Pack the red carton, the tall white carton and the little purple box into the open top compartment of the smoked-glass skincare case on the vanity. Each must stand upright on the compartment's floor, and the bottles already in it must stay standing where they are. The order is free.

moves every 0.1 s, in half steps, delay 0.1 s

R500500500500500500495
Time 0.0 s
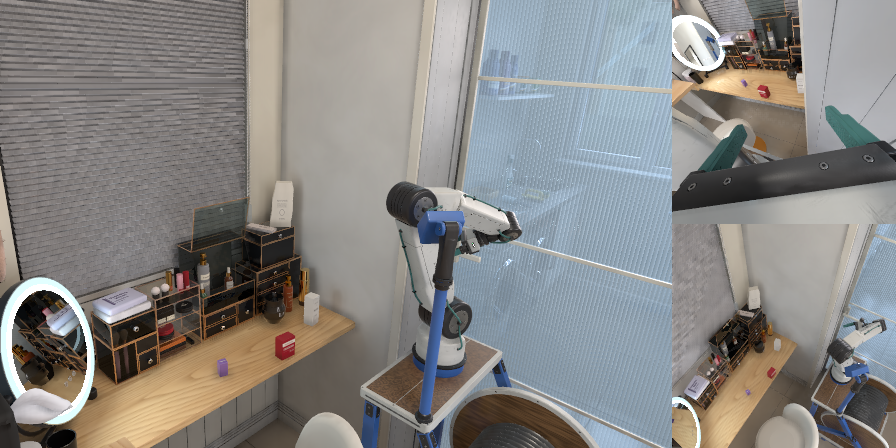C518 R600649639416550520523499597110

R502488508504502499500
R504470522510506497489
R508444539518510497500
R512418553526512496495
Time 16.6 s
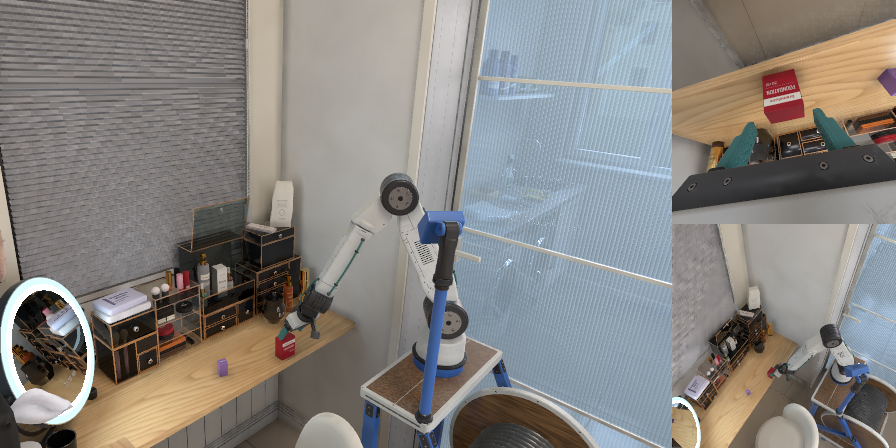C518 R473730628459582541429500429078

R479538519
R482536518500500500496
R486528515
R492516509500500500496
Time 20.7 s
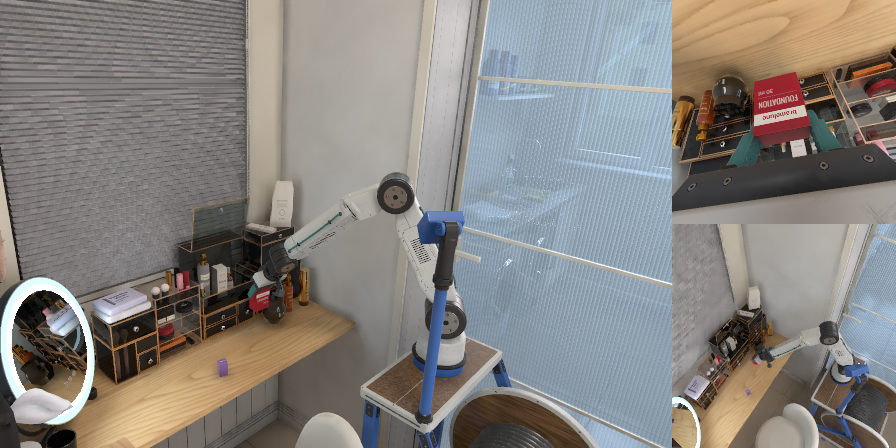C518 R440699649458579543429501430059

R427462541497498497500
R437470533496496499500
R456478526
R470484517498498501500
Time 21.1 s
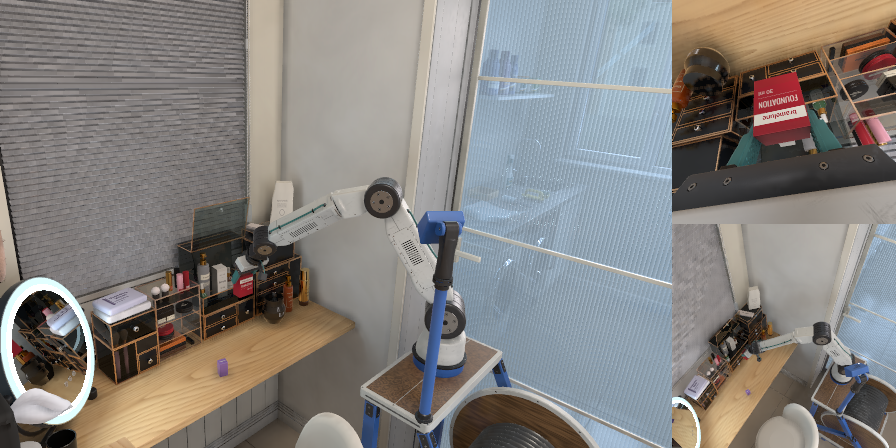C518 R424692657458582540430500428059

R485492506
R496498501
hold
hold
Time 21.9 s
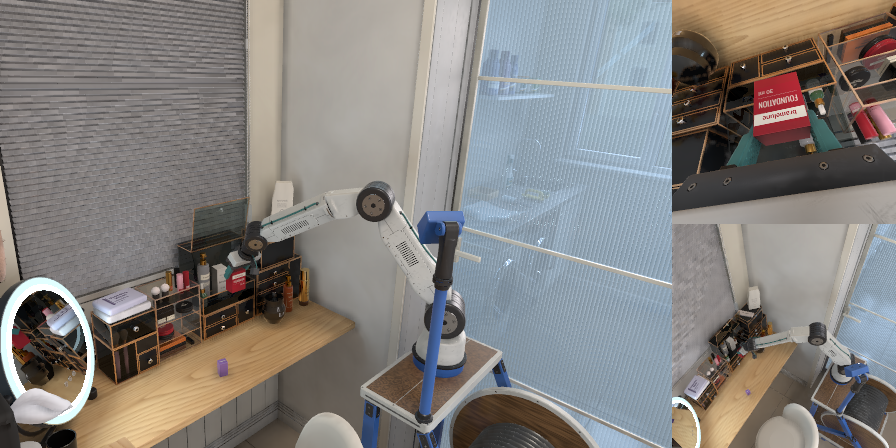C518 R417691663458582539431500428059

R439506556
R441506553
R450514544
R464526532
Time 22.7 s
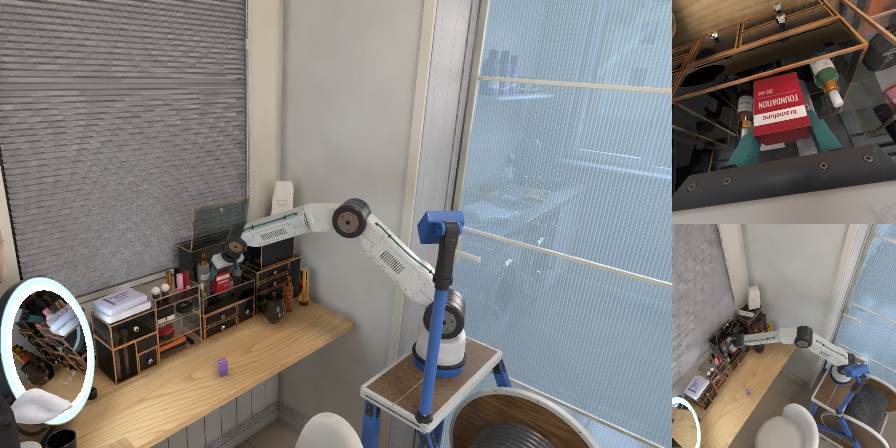C518 R400702678459582539431500428059

R502544499
R502534499
R500526500
R500522500
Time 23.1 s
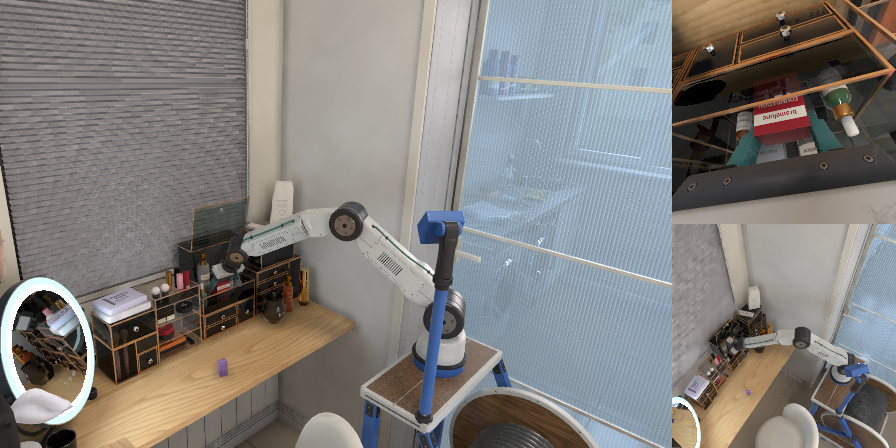C518 R400712678459582539431500428059

R500514500
hold
hold
R502500499500500500510
hold
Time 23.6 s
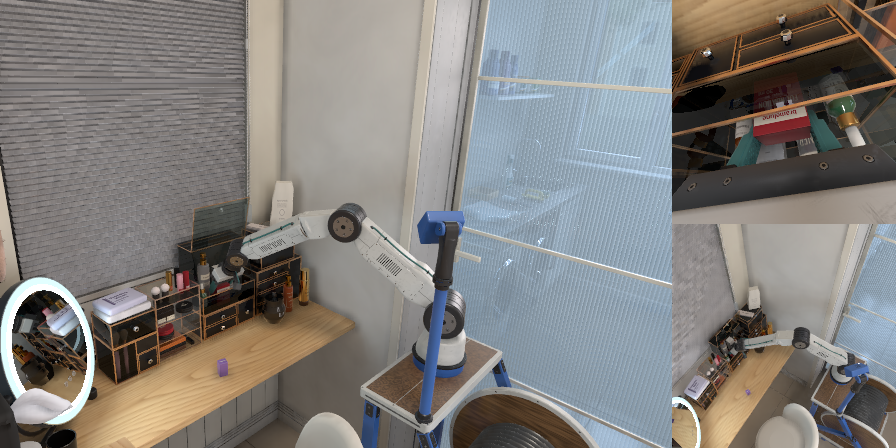C518 R400714678459582539431500428059

hold
hold
hold
hold
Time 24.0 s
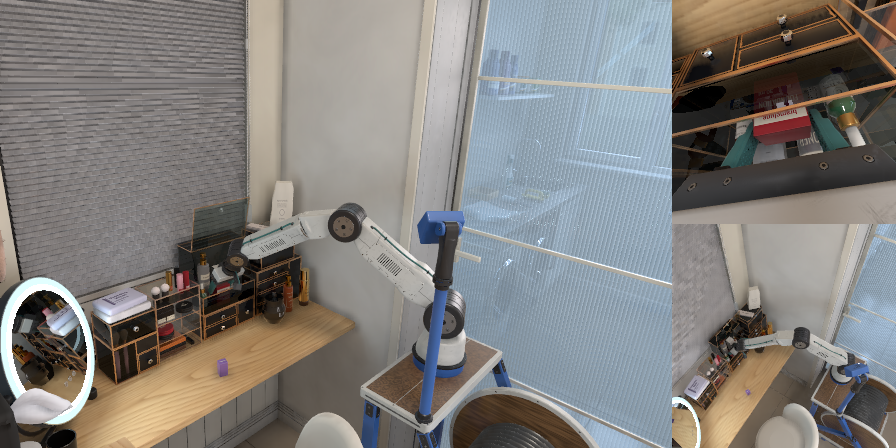C518 R400714678459582540431500428069

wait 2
R508482491
R518464482
R526448476
R531446470500498500500
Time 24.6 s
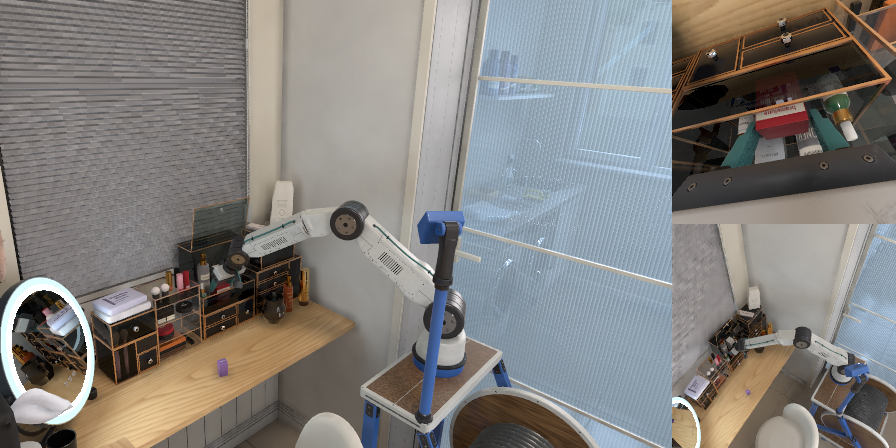C518 R402710676459582540431500428069

R534448454498490499500
R536462439494478495495
R540478423492466494500
R542494410492458494492
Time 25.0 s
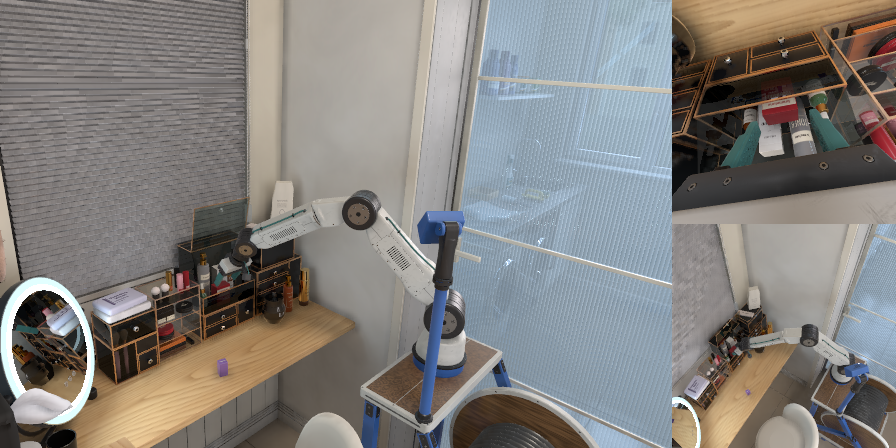C518 R409700666457583534437500422069

R539514405494454495500
R530530405496452495497
R525540409500452494500
R522546412501454496500
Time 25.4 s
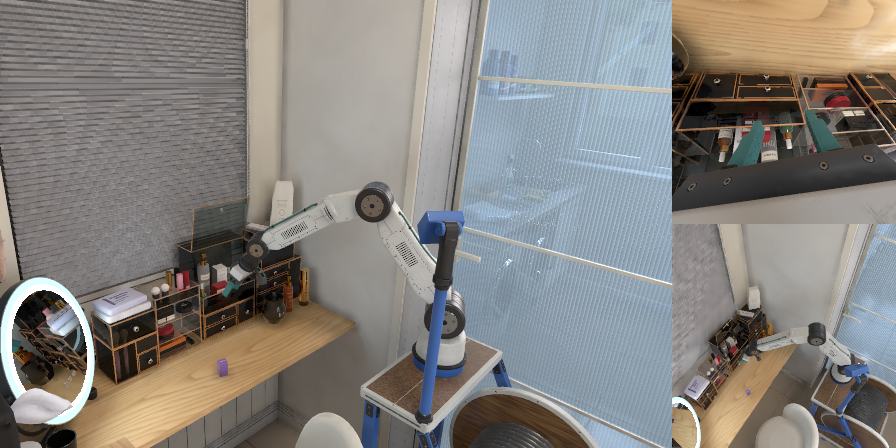C518 R417702646451586515467498406058

R519548415501454496500
R520548419503454495495
R518548420503456495500
R515550418501456498497
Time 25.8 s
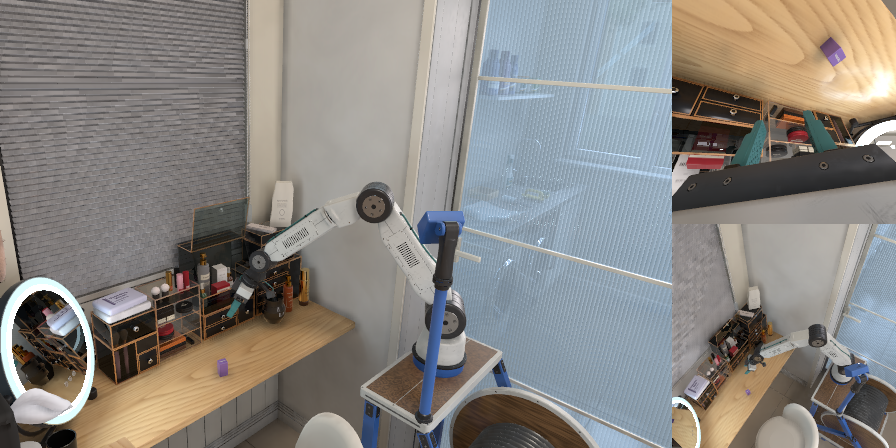C518 R422712627452588500501500400053

R512556421499456498500
R509560424499456498497
R501562435498460501500
R492560446499466502500
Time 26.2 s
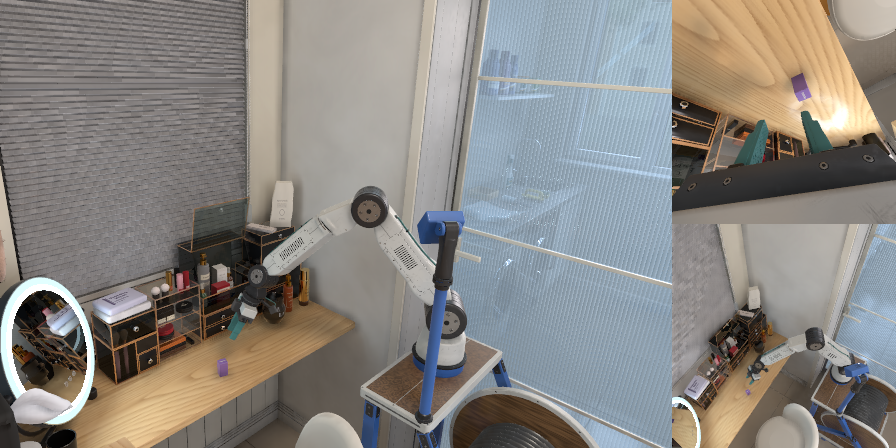C518 R425725610456589485534501406047

R488548466499476502500
R489534483499484502500
R494516493
R498504499498498501500
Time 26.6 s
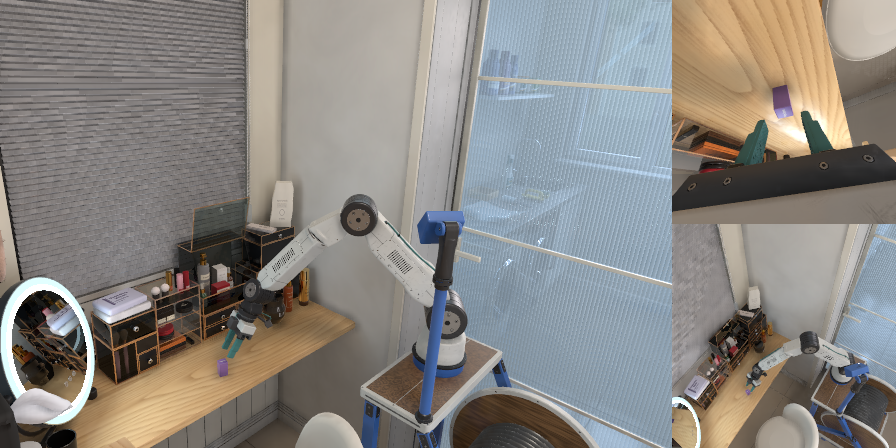C518 R423735601458588476551501414047

R500498500
hold
R500502500500500500496
R493514498500504500500
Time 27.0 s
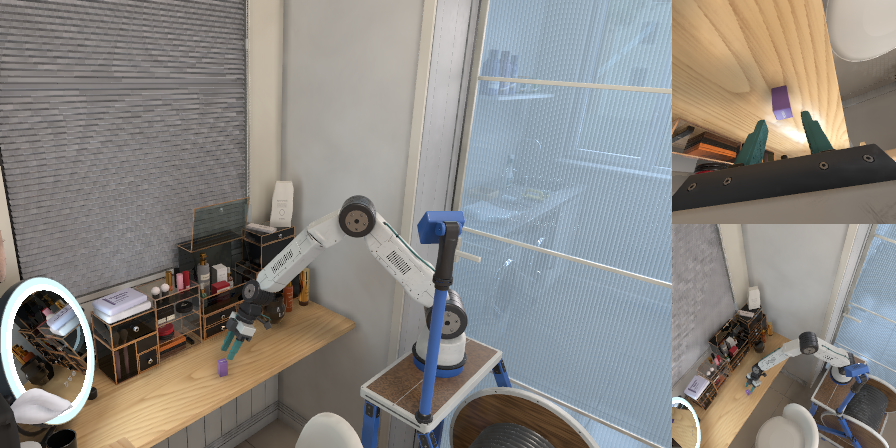C518 R422736601459587475552500415047

R488526493500508500496
R485534490500506500500
R483536491500504500496
R485532492
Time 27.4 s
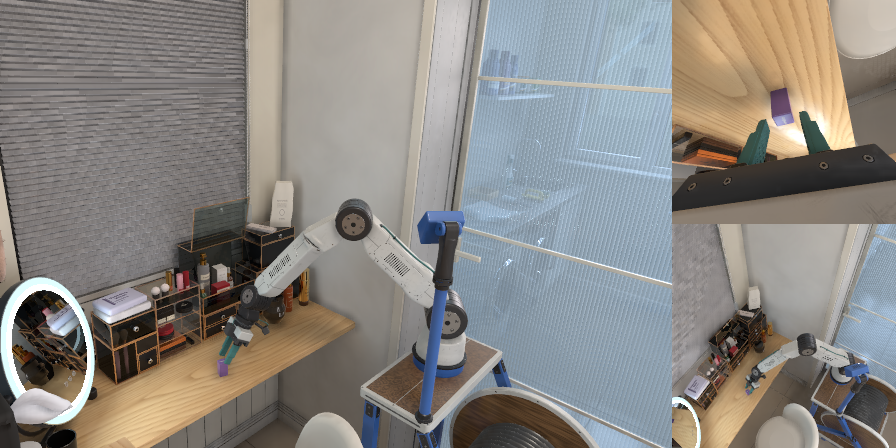C518 R420741600458587476549500413043

R489526493500500500496
R493512496
R498504499500500500496
hold
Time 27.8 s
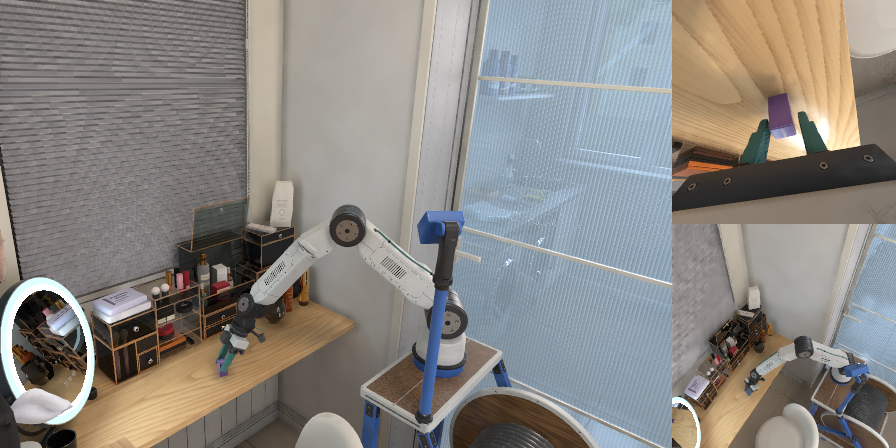C518 R417747598458588477548500412039

R500498500500500500496
R500498500500500500496
hold
R500500500500500500496
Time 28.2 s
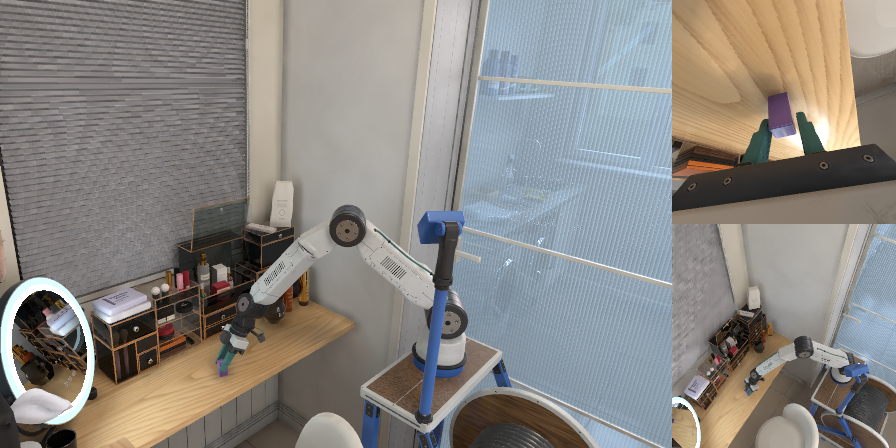C518 R417747598458588477548500412035

R500500500500500500496
hold
R500500500500500500496
hold
R500500500500500500496
R500500500500500500505
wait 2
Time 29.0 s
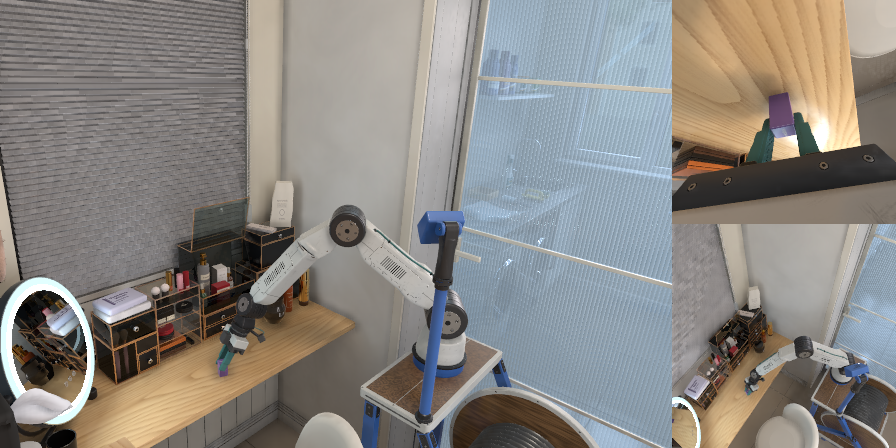C518 R417747598458588477548500412027

R501478502
R502452508500502500500
R506430525502512499500
R507420546501526498500
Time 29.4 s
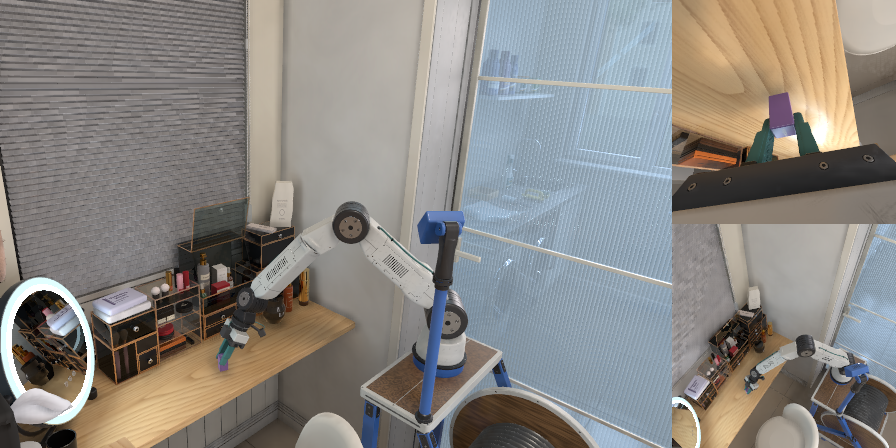C518 R418740600457588478547500411027

R511412564499536498500
R513414573499542498500
R516420581498546499500
R516430587498548499500
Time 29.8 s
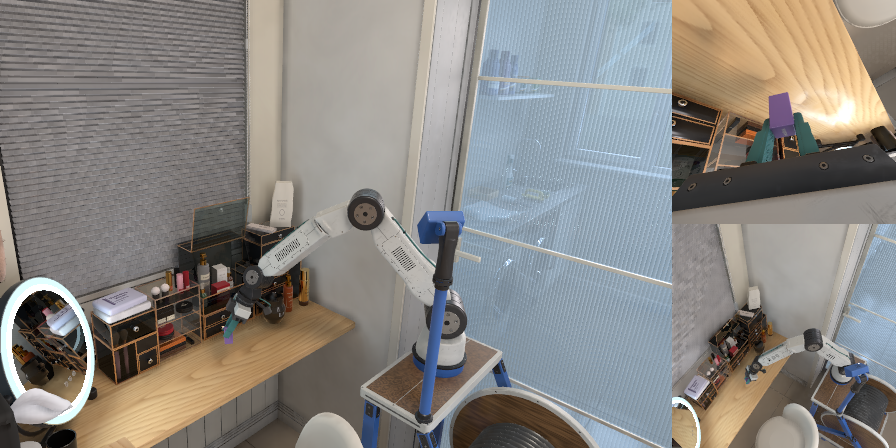C518 R420721614454588490520499402027

R518440595498548499500
R519448599498550499500
R521454604498552499500
R522458608498554499500
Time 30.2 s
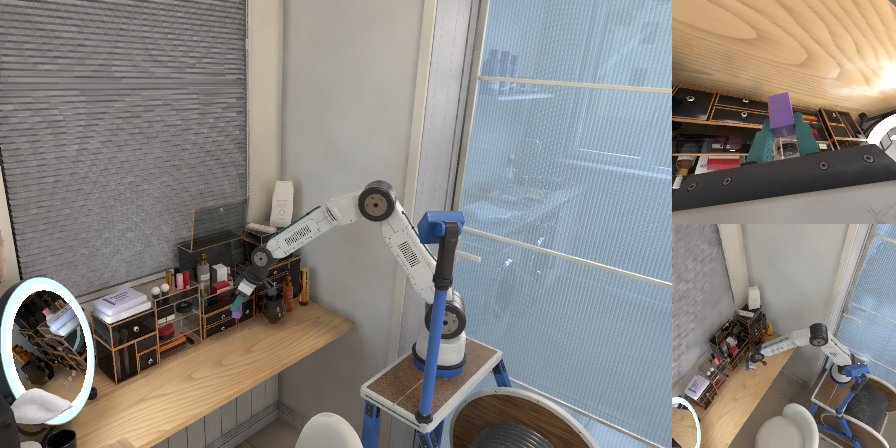C518 R424708635454588505483497402027

R525462612499554498500
R525466612504552499500
R522472602506546500500
R518474589506540500500
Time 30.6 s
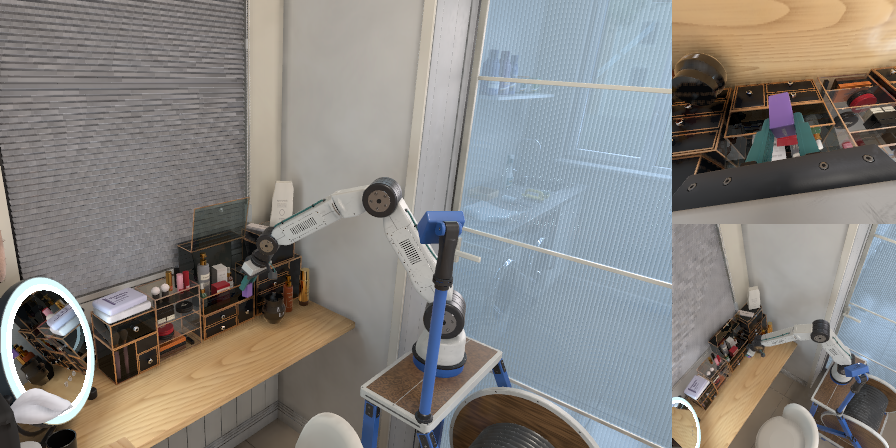C518 R430700660460589523446497416027

R513482565506530500500
R509488543504518501500
R506494521
R502498506500502500500
